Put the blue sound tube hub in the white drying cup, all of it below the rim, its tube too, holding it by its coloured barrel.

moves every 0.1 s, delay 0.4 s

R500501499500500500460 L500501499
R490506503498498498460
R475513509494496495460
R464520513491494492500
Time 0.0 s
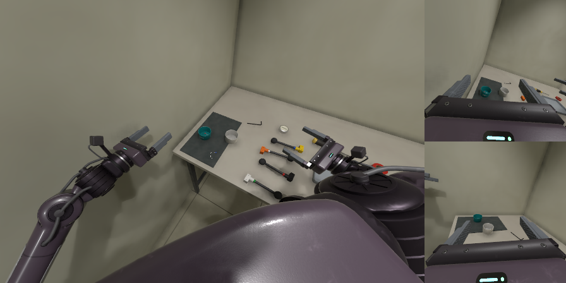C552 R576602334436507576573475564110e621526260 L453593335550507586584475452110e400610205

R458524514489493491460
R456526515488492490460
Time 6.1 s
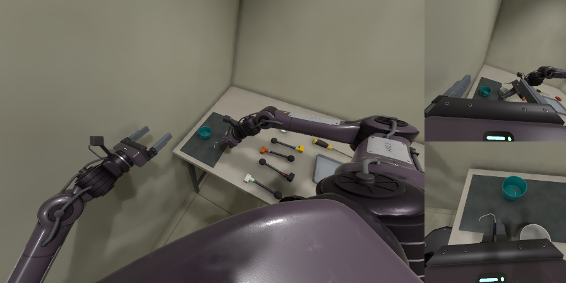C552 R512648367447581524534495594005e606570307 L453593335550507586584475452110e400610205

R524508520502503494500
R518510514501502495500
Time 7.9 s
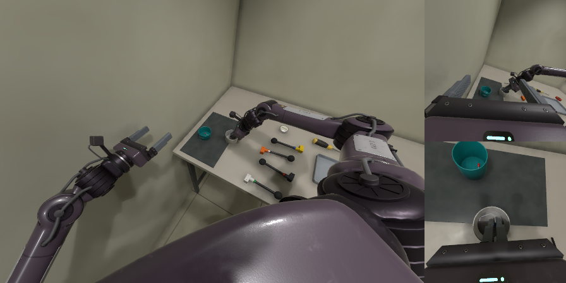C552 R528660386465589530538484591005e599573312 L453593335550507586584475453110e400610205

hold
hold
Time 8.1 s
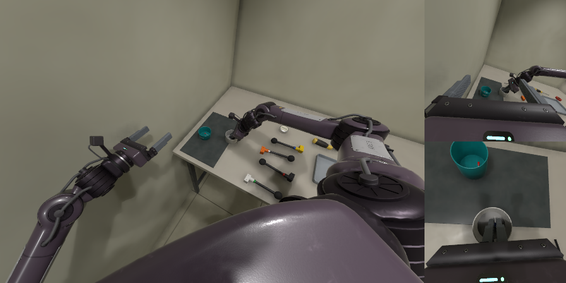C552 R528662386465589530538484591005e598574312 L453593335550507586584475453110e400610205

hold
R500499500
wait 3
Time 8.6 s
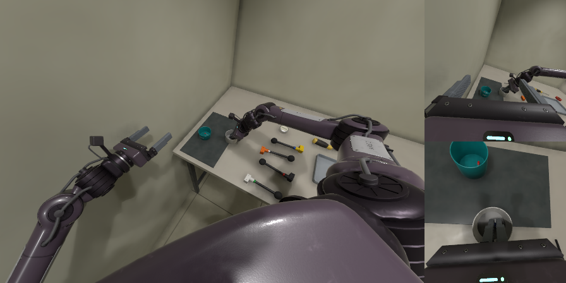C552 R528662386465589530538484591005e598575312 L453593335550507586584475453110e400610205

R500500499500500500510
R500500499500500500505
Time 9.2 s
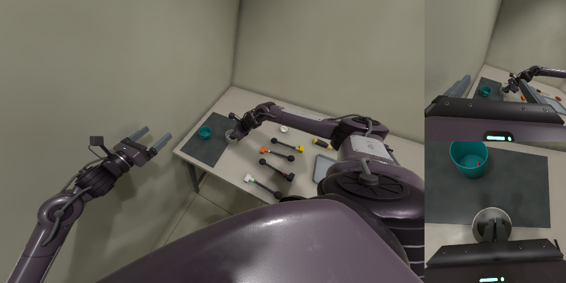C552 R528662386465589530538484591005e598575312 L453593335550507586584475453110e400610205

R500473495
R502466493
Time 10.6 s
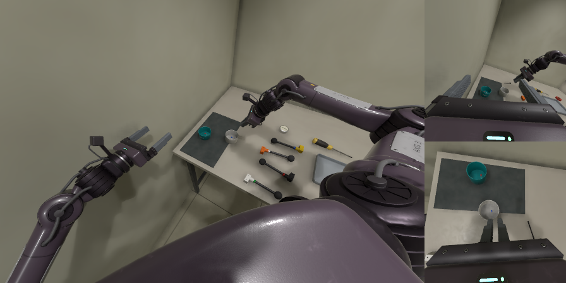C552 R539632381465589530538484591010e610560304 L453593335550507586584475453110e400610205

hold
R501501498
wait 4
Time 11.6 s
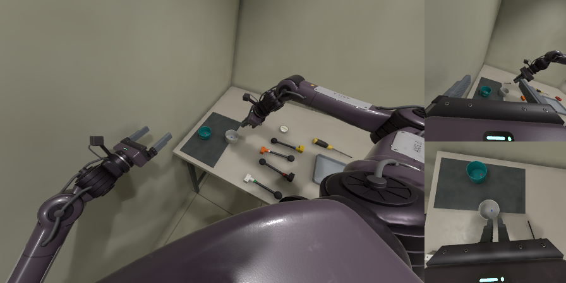C552 R539632381465589530538484591010e610560304 L453593335550507586584475453110e400610205

hold
hold
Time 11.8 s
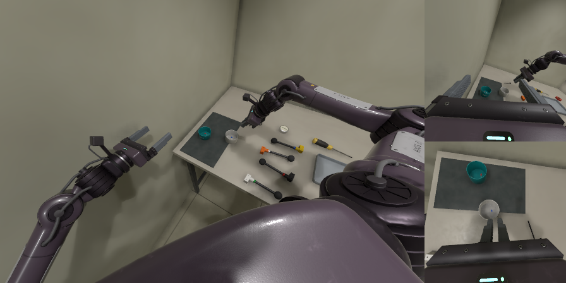C552 R539632381465589530538484591010e610560304 L453593335550507586584475453110e400610205

hold
hold
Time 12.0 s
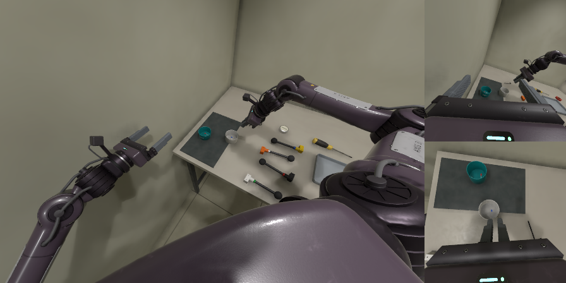C552 R539632381465589530538484591010e610560304 L453593335550507586584475453110e400610205

done
